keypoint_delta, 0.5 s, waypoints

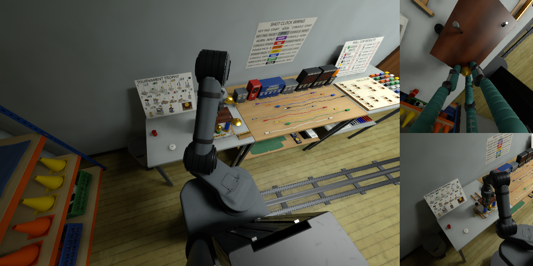R 71 659 544, 0 100 0, 100 0 8, 31. Base. Head -17 56. Camera 1613, 0 83 56, 100 0 0

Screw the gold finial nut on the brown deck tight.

R500496500504501474495501527 B500500500
